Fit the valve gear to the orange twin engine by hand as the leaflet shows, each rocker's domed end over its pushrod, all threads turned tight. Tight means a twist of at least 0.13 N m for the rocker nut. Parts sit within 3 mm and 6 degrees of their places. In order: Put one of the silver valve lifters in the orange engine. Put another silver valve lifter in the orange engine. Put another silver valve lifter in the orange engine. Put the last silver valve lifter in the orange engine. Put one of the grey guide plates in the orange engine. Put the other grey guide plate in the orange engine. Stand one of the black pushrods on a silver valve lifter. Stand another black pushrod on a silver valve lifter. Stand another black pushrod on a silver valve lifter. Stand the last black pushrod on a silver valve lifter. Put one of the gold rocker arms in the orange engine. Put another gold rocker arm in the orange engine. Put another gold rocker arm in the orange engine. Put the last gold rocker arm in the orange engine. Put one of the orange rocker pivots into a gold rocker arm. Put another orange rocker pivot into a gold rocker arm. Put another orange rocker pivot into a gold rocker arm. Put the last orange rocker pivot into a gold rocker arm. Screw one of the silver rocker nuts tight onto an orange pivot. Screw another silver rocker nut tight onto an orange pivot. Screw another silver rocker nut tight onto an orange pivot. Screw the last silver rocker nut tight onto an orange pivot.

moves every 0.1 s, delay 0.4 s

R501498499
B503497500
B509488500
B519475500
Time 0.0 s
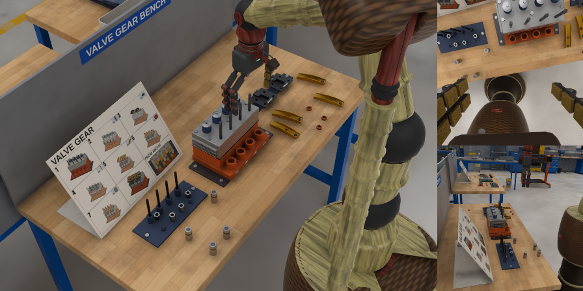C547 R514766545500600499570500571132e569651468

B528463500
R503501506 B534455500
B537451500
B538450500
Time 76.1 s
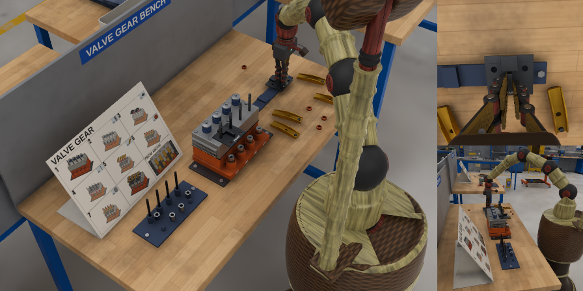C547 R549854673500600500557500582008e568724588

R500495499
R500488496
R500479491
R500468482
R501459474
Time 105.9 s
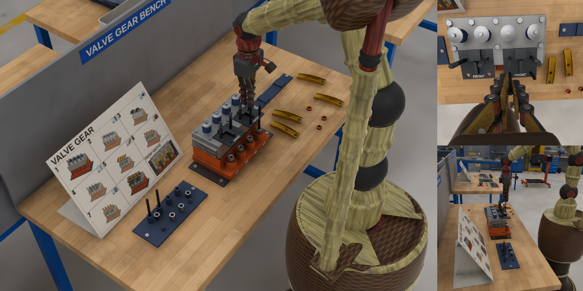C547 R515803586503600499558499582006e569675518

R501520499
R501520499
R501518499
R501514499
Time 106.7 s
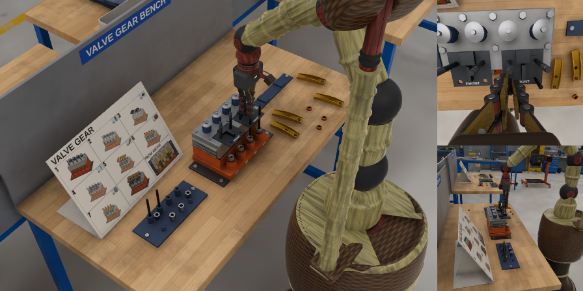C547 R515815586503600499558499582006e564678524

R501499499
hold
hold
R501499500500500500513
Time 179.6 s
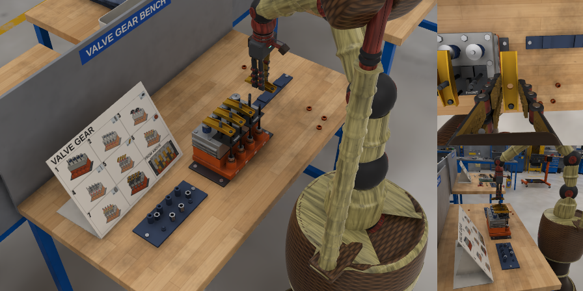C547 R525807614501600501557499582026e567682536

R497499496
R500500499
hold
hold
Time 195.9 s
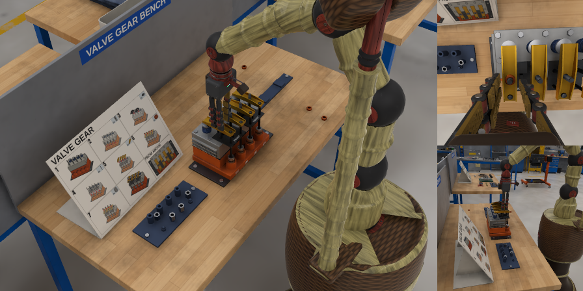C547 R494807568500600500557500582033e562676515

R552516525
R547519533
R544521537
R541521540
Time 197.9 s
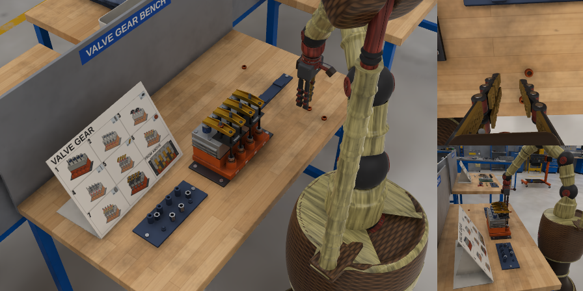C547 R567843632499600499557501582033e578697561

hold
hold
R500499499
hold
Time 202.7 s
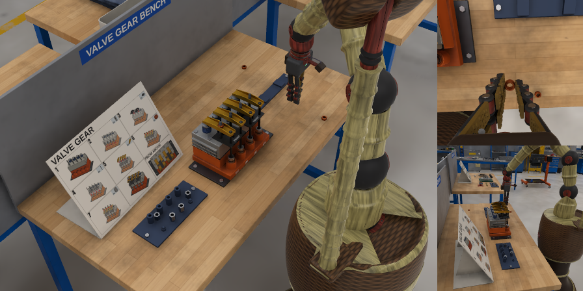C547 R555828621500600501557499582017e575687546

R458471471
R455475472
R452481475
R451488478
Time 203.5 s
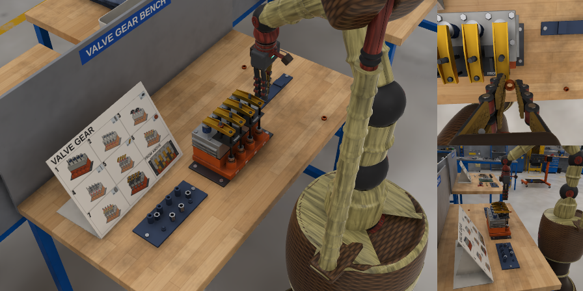C547 R525804597501600500558499582017e571676523

R495499498
hold
hold
hold
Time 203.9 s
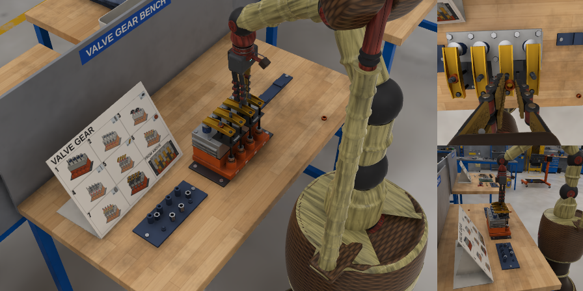C547 R510803591501600499557500582017e565677523

hold
hold
R502499501
hold
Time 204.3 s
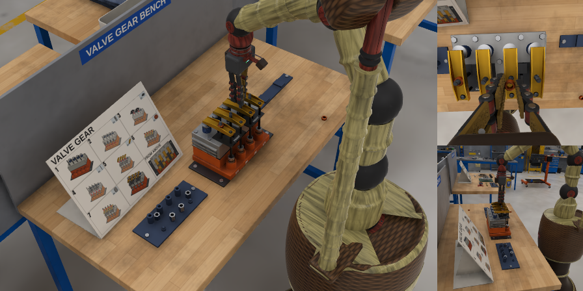C547 R508803591501600499557500582017e565677523

hold
hold
hold
R502501500
R502503500
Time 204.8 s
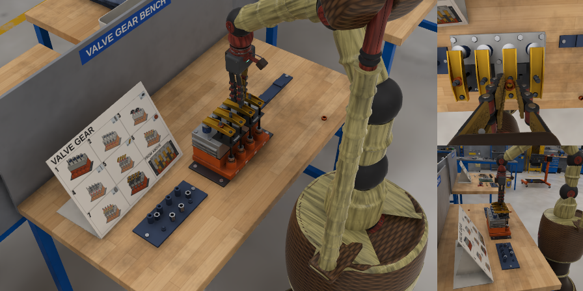C547 R508803591501600499557500582017e565677523

R502504500
R501504499
R501504499
R501505499
R501505500
R502505500
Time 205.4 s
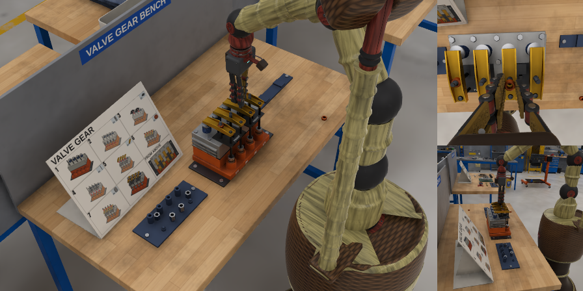C547 R509804592501600499557500582017e564678524

R502504500
R501503499
hold
hold
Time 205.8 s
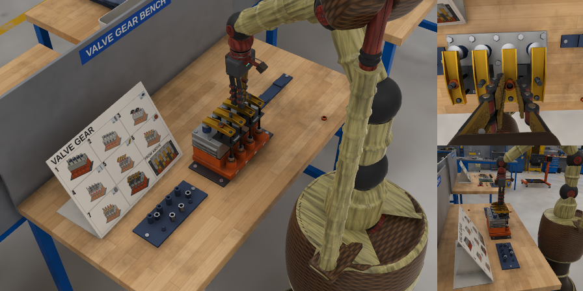C547 R508807591501600499557500582017e564678524

hold
hold
R502498500500501501515
hold
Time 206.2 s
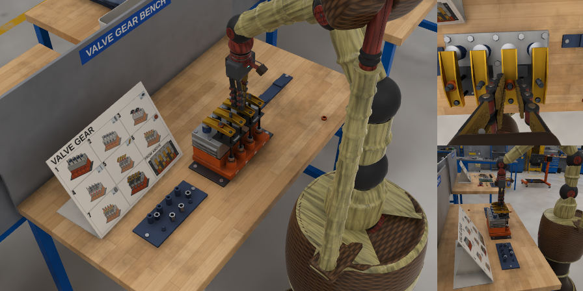C547 R508809591501600499557500582017e563679525

R501498500500500500500
hold
R501499500
hold
hold
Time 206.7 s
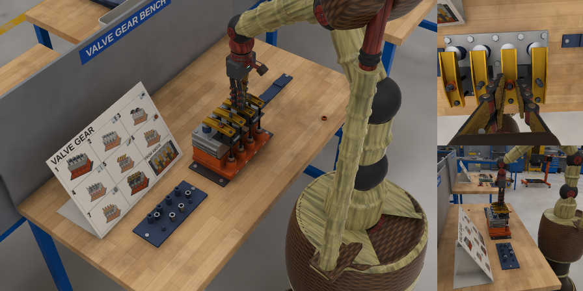C547 R509809591500600499558501581017e563679525

hold
R501497499
R501496499
R503493500
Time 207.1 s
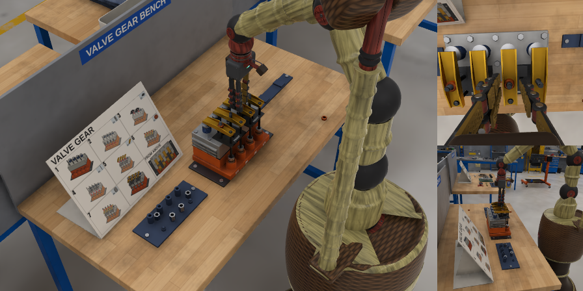C547 R509809591500600499558501582033e563679525

R507489501
R516485503
R528482506
R539484510
R547487514
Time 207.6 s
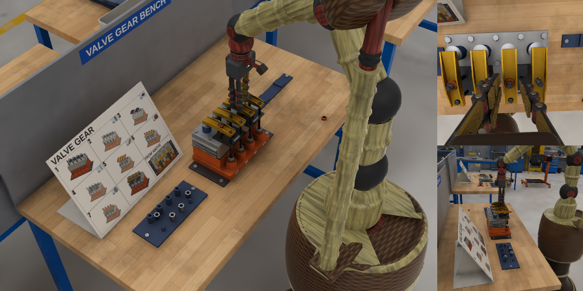C547 R509808591500600499558500582033e564678525

R552495516
R553502519
R551511520501500499500
R549519521
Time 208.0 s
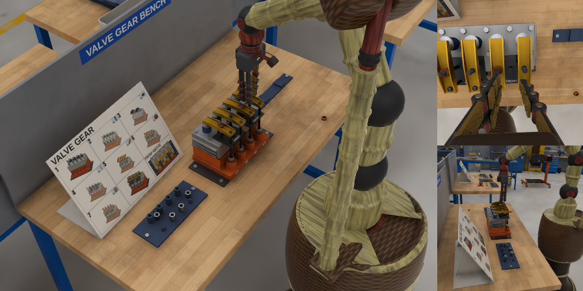C547 R516803593500600499558501582033e569676521

R546526520
R544530520
R541533520
R539536520
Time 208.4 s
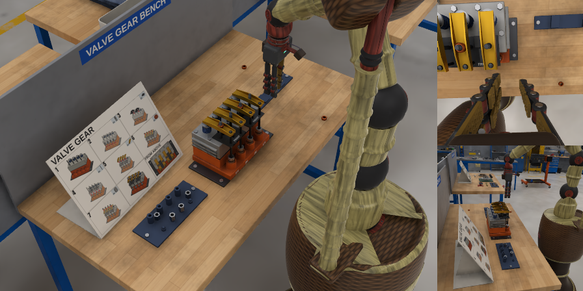C547 R538802602499600499558501582033e575676522

R537538520
R536538520
R535539519
R534539519
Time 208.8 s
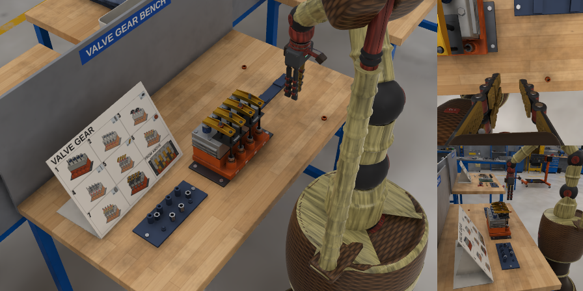C547 R556814610499600499558501582033e578679532

R533539517
R532538516
R527534514
R520528510
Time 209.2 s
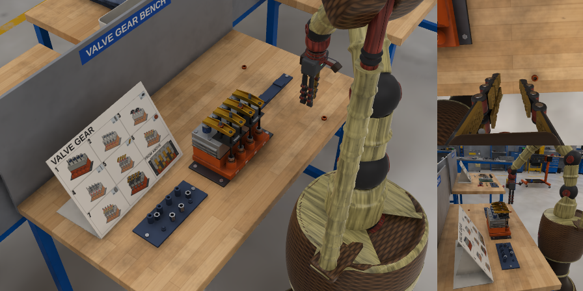C547 R570830619499600499558501582033e581686545

R512519506
R505510502
R501503501
hold
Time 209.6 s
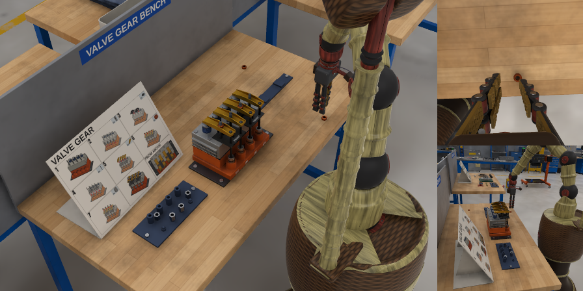C547 R582845626499600499558501582033e585695558

R500500499
hold
hold
hold
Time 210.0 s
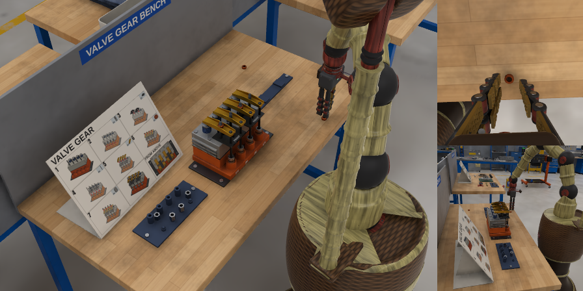C547 R586851628500600499558501582033e587699562

hold
R499498498
R499497497
hold
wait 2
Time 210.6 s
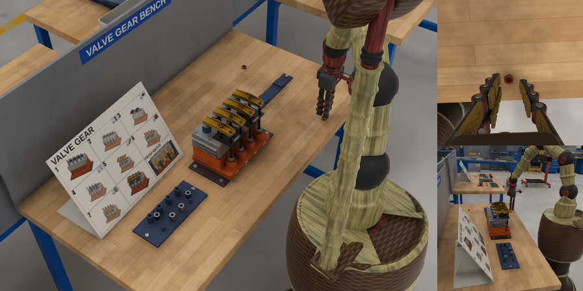C547 R586851628500600500558500582033e587699563

R500503499
R499508499
R499512499
R499513499
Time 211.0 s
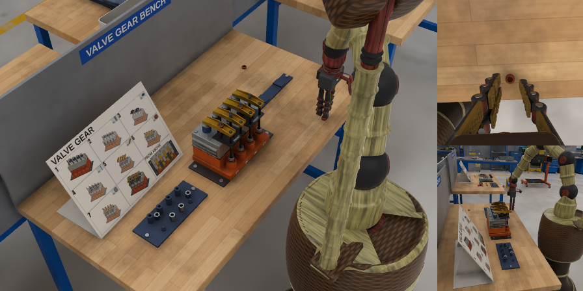C547 R585851628500600500558500582033e587699562

R500511499
R500509499
hold
hold
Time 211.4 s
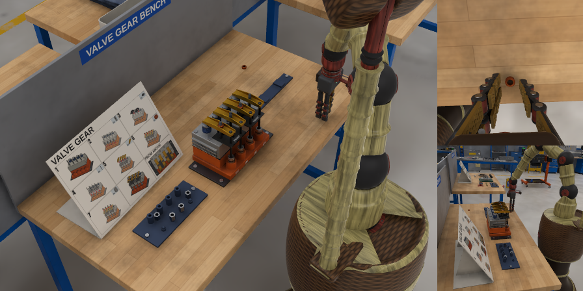C547 R585855628500600499558501582033e586701564

hold
hold
hold
R500499499500500500478
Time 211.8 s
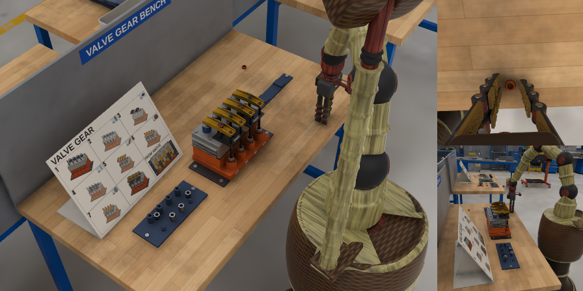C547 R585859628500600499558501582033e586704567

hold
hold
hold
hold
hold
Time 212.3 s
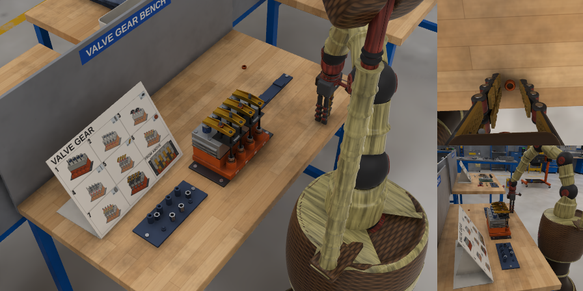C547 R585858628500600500558500582033e586703567

hold
hold
hold
R500498499501500500492
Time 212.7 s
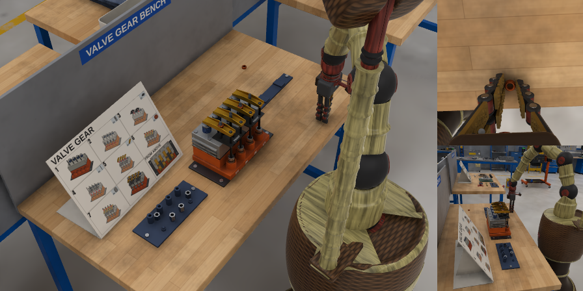C547 R585859628500600499558501582019e586704567

R500497499
R500495498
R499488498
R497478496
R491466493
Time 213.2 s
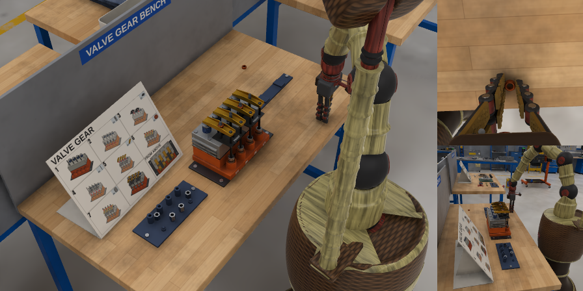C547 R585859628500600500558500582018e586704567

R483458486
R475454482
R469454478499500500500
R465456476
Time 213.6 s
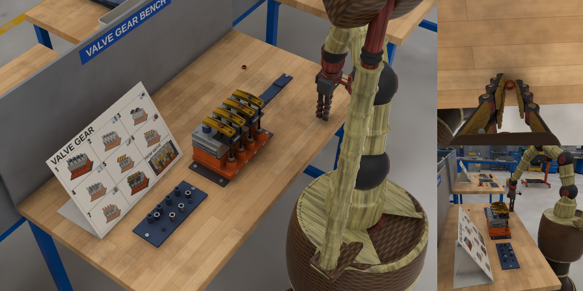C547 R585856628500600500558500582018e586701564

R463459474
R461461473
R460462472
R459464471
